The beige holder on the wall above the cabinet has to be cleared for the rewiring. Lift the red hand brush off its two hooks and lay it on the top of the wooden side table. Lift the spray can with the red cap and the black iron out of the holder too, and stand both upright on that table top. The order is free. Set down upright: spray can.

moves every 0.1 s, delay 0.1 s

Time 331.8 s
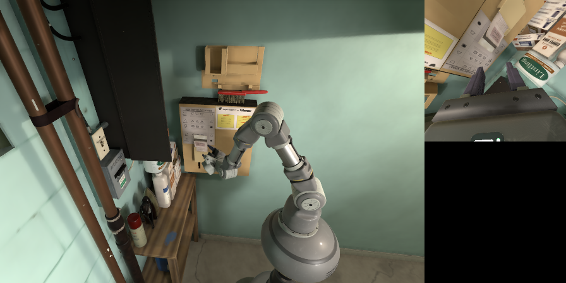C534 R498665486462516591452581466048e554579409

R549444523508518485512
R549445525508518485500
R549447527507519485500
R550448529506520485500
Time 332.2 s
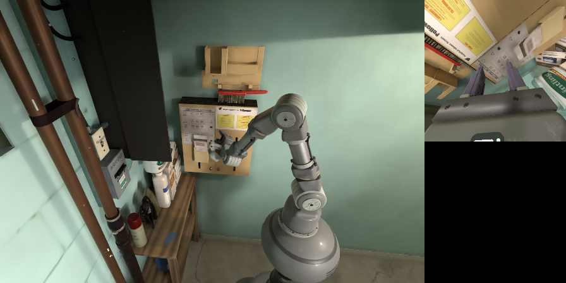C534 R512648493480512597461590481048e566574407

R550449530505520484500
R551450532504520484500
R550451533503519484500
R550453535502520485500
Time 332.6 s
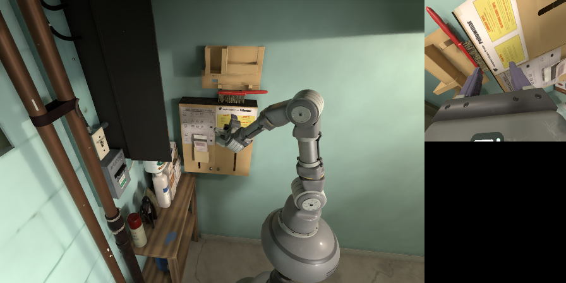C534 R531629504507507599477597495060e578570407

R549455535501519485500
R548458536500519486500
R544461534500518486500
R537468529500515489500
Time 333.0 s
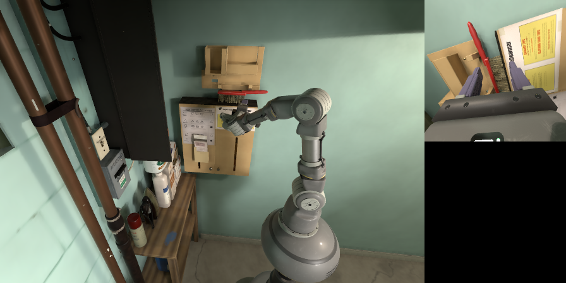C534 R547614517530503595494600499060e580570409

R526477521500511492500
R514486512500506495500
R507494505500503498500
R502498501
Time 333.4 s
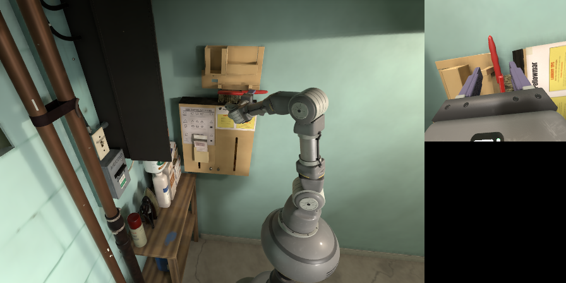C534 R556607524542500591503600498060e579570411

hold
hold
R504500507500500500492
R508500516
R514500527
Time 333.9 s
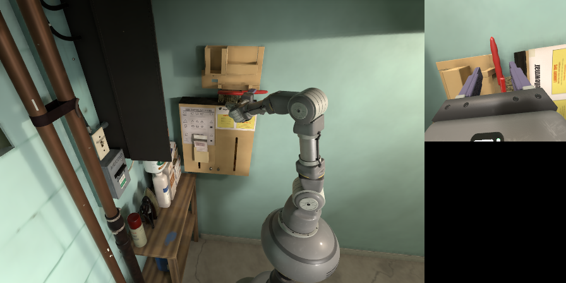C534 R557607525542500591503600498060e578570411

R517500534
R517500534
R516499532
R513499526
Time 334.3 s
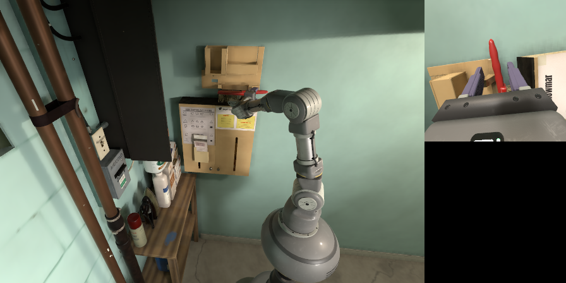C534 R561607534543500590503600498052e575572415

R510499520
R506500512
hold
hold
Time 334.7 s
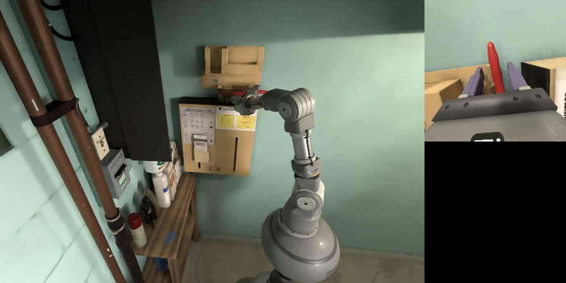C534 R565607543542500591503600498052e572573418

R500499499500500500460
R500499499500500500460
R500500500500500500460
R500500500
hold
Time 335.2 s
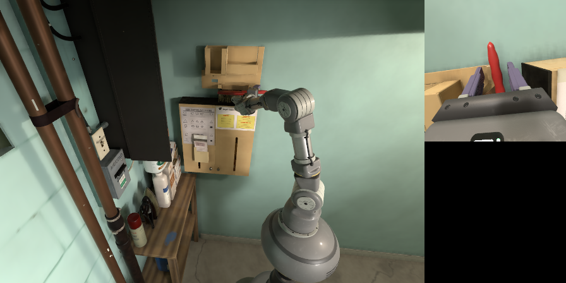C534 R565607542542500591503600498042e572573418

R500500500500500500469
hold
hold
R501497498
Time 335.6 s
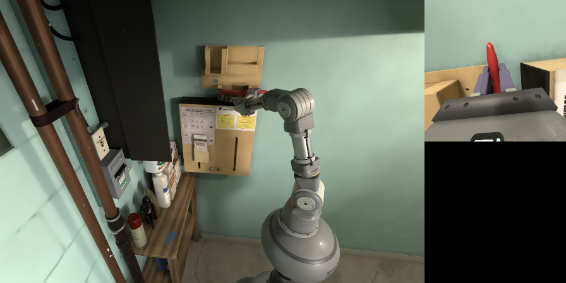C534 R565607543542500591504600498022e572573418

R500494492
R499491484
R498489477
R498489475
R499493482
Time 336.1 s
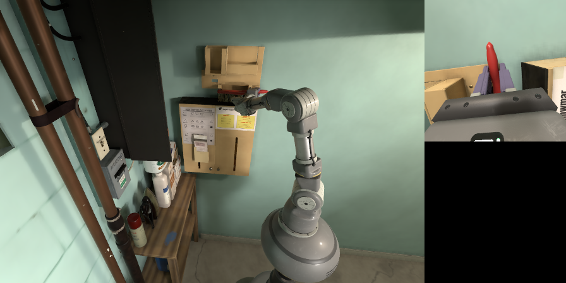C534 R565605537542500591504600498022e577571415

hold
hold
hold
hold
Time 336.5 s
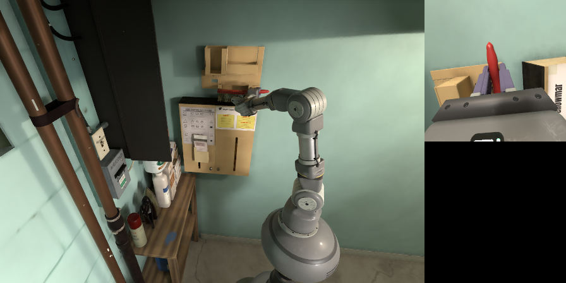C534 R564604534542500591504600498022e579571413

R496498492
R490497483
R480498468500499502500
R472502458500499505500
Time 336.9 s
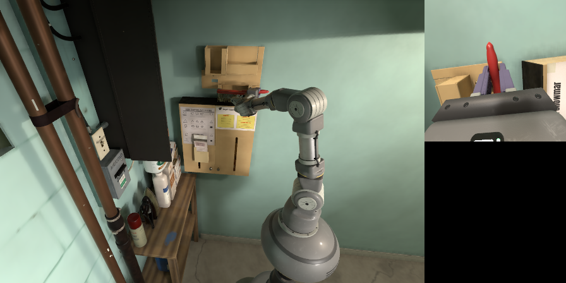C534 R563603532542500591504600498022e579570413

R465515456501498511500
R462529459501497517500
R460543465500497521500
R460550468499496523500
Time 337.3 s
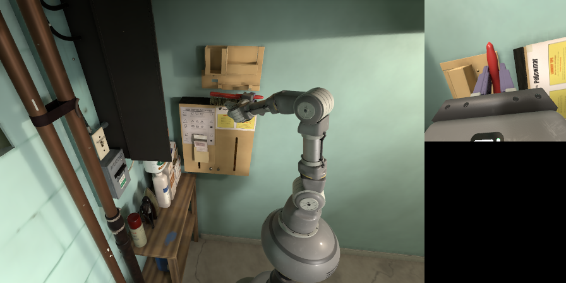C534 R553607518539503592494600499022e582569409

R461554469498497524500
R462556471497498524500
R464557472496499523500e471508497
R465558473495500522500
